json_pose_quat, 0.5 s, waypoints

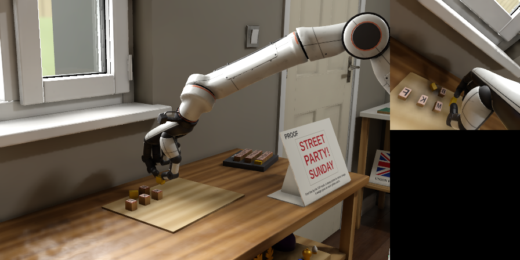R 798 69 802, 0 0 -100, 93 -37 0, 6, tips 24 46 155, 26 85 157, 9 62 96, -14 59 86, -30 57 78. Base. Camera 179 1162 1218, 42 -88 -21, -90 -43 1
{"arm": {"position": [0.798, 0.069, 0.802], "rotation": [0.001, -0.828, -0.561, -0.002], "gripper": 0.006, "thumb": [0.024, 0.046, 0.155], "index": [0.026, 0.085, 0.157], "middle": [0.009, 0.062, 0.096], "ring": [-0.014, 0.059, 0.086], "little": [-0.030, 0.057, 0.078]}, "base": [0.000, 0.000, 0.000]}

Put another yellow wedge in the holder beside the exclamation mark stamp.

{"arm": {"position": [0.793, 0.053, 0.808], "rotation": [0.001, -0.824, -0.566, 0.000], "gripper": 0.000, "thumb": [0.025, 0.056, 0.151], "index": [0.027, 0.076, 0.152], "middle": [0.009, 0.063, 0.093], "ring": [-0.015, 0.060, 0.083], "little": [-0.030, 0.058, 0.075]}}
